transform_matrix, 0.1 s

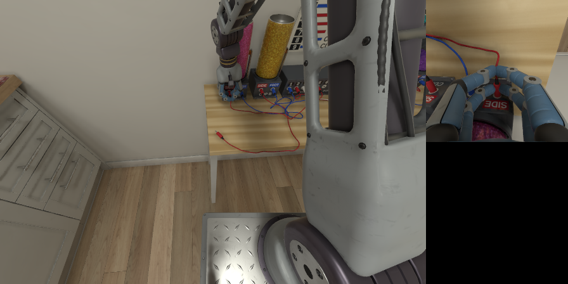R 860 117 48, 6 -13 -99, -7 99 -13, 0, tips 19 -6 145, 18 4 144, -18 10 146, -18 -11 146. Base. Head 0 55. Camera 304 190 493, 58 0 -82, 0 -100 0
matrix: -0.996 -0.067 0.062 0.860 -0.075 0.989 -0.128 0.117 -0.053 -0.132 -0.990 0.048; gripper: 0.000; thumb: 0.019 -0.006 0.145; index: 0.018 0.004 0.144; middle: -0.018 0.010 0.146; ring: -0.018 -0.011 0.146
base: 0.000 0.000 0.000
head: 0.000 0.957

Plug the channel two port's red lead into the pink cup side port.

matrix: -0.996 -0.068 0.063 0.860 -0.075 0.989 -0.128 0.117 -0.054 -0.132 -0.990 0.048; thumb: 0.019 -0.006 0.143; index: 0.018 0.001 0.141; middle: -0.018 0.002 0.141; ring: -0.018 -0.001 0.141
